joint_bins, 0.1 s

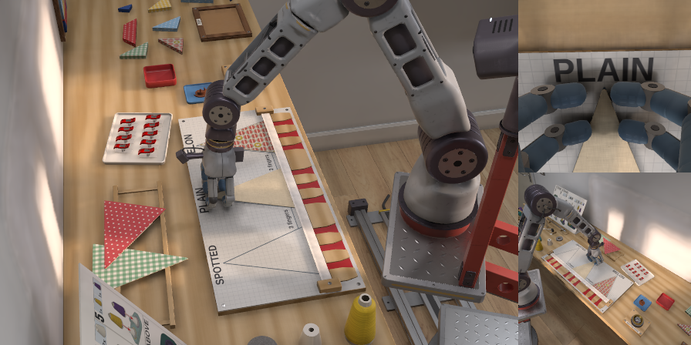R joints -12 25 118 2 33 75, 788 108 18, 8 4 -100, 43 -90 0, 18, tips 18 -21 129, 18 13 128, -18 19 131, -18 -19 131. Torso joints 345. Base. Camera 451 1183 1074, 16 -73 -66, -97 -22 1

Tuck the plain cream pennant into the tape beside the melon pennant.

128 127 129 128 127 128 36 128 128 128 128 128 128 128 128 128 128 128 128 128 128 128 128
